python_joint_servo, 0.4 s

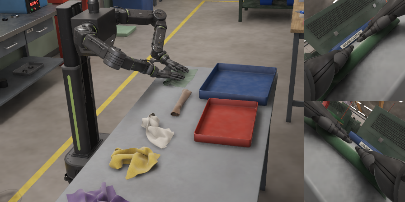R joints 80 39 -117 115 -1 -53 108, 512 -51 798, 30 23 -93, 90 25 35, 25, tips 46 87 63, 22 121 81, 3 129 86, -15 122 82, -33 103 72. L joints 82 39 -118 115 -2 -51 109, 513 56 798, 30 -23 -93, -90 27 -36, 25, tips 47 -86 63, 23 -120 82, 3 -128 85, -15 -122 82, -34 -104 70. Torso joints 657. Base. Camera 1131 -2222 1757, -29 86 -43, 95 30 -5
right.servo_j([1.402, 0.673, -2.036, 2.013, -0.012, -0.923, 1.885])
right.gripper.move(0.025)
right.move_thumb(0.046, 0.087, 0.063)
right.move_index(0.022, 0.121, 0.081)
right.move_middle(0.003, 0.129, 0.086)
right.move_ring(-0.015, 0.122, 0.082)
right.move_little(-0.033, 0.103, 0.072)
left.servo_j([1.423, 0.687, -2.062, 2.012, -0.029, -0.891, 1.900])
left.gripper.move(0.025)
left.move_thumb(0.047, -0.086, 0.063)
left.move_index(0.023, -0.120, 0.082)
left.move_middle(0.003, -0.128, 0.085)
left.move_ring(-0.015, -0.122, 0.082)
left.move_little(-0.034, -0.104, 0.070)
torso.move(0.657)
base.move(0.000, 0.000, 0.000)

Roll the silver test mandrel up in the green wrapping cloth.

right.servo_j([1.411, 0.653, -2.039, 1.952, 0.004, -0.880, 1.884])
right.gripper.move(0.026)
right.move_thumb(0.044, 0.086, 0.065)
right.move_index(0.022, 0.120, 0.081)
right.move_ring(-0.015, 0.121, 0.082)
right.move_little(-0.034, 0.103, 0.071)
left.servo_j([1.430, 0.664, -2.065, 1.953, -0.014, -0.853, 1.900])
left.gripper.move(0.026)
left.move_thumb(0.046, -0.086, 0.064)
left.move_index(0.022, -0.120, 0.082)
left.move_middle(0.003, -0.129, 0.085)
left.move_ring(-0.015, -0.121, 0.082)
left.move_little(-0.034, -0.105, 0.070)
